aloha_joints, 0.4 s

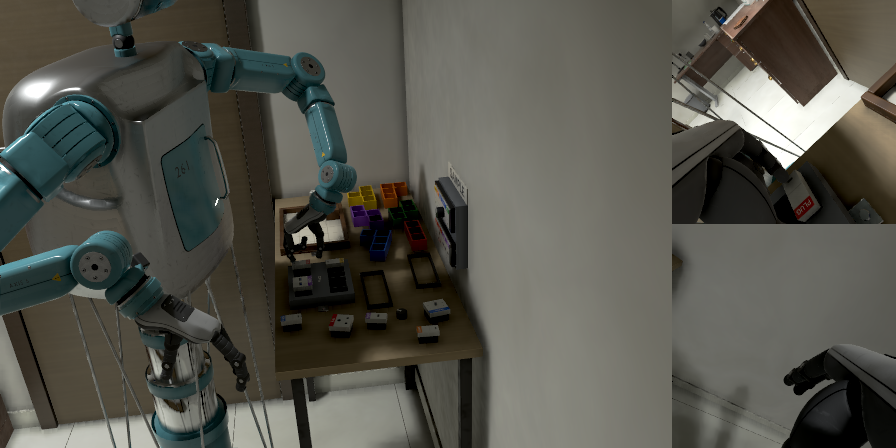R joints -47 46 40 144 48 -66 20, 276 -391 237, 0 0 -100, 100 0 0, 96, tips 15 -12 123, 21 106 124, 4 106 125. L joints 72 55 -119 105 -81 62 58, 232 287 63, 5 1 -100, 96 28 5, 31, tips 15 -15 124, 15 -79 125, 7 -43 71. Torso joints 417. Base. Camera 683 -1116 841, -23 87 -43, 97 21 -8
[1.249, 0.965, -2.079, 1.827, -1.421, 1.086, 1.013, 0.32, 0.015, -0.015, 0.124, 0.015, -0.079, 0.125, 0.007, -0.043, 0.071, -0.820, 0.796, 0.703, 2.509, 0.829, -1.149, 0.343, 1.00, 0.015, -0.012, 0.123, 0.021, 0.106, 0.124, 0.004, 0.106, 0.125, 0.417, 0.000, 0.000, 0.000]

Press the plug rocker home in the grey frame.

[1.219, 0.922, -2.062, 1.723, -1.408, 1.073, 0.956, 0.33, 0.015, -0.015, 0.124, 0.015, -0.079, 0.125, 0.007, -0.043, 0.074, -0.814, 0.802, 0.696, 2.509, 0.825, -1.154, 0.351, 1.00, 0.015, -0.012, 0.123, 0.021, 0.106, 0.124, 0.004, 0.106, 0.125, 0.417, 0.000, 0.000, 0.000]
